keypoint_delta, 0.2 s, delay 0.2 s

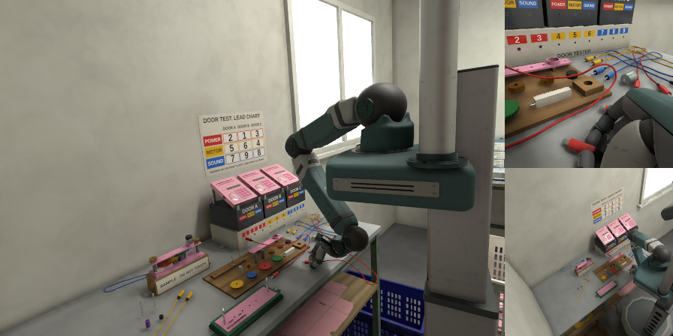R 152 531 896, -61 79 12, 18 -1 98, 0, tips 18 35 105, 19 57 107, 6 44 68. Camera 527, -2 18 98, 99 10 0

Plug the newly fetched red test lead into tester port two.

R500491500501499504500499495t503518490i504481488m500500496
